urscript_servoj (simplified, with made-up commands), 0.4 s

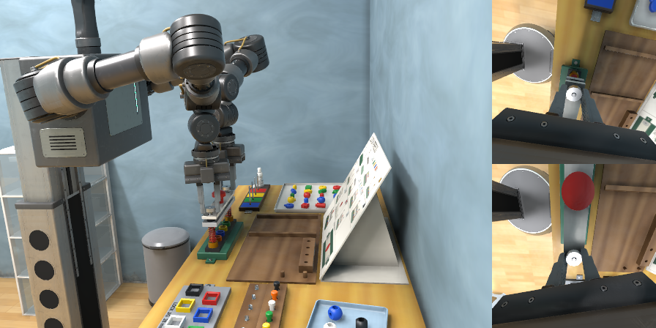R joints 104 11 -116 128 -64 -2 -83, 382 -106 129, 0 0 -100, 96 27 0, 27. L joints 101 9 -110 125 -68 -1 110, 383 84 132, 0 0 -100, 100 -6 0, 27. Torso joints 720. Base. Camera 687 -1191 502, -18 96 -23, 98 17 -6
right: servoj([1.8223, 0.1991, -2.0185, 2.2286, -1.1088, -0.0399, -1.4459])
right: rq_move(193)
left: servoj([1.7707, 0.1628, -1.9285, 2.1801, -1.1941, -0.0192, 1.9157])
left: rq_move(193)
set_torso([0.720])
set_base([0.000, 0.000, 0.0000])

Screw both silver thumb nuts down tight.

right: servoj([1.8104, 0.2019, -2.0002, 2.2250, -1.1318, -0.0367, -0.4638])
right: rq_move(255)
left: servoj([1.7917, 0.1576, -1.9564, 2.1812, -1.1594, -0.0163, 0.9277])
left: rq_move(255)
set_base([0.000, 0.000, 0.0003])
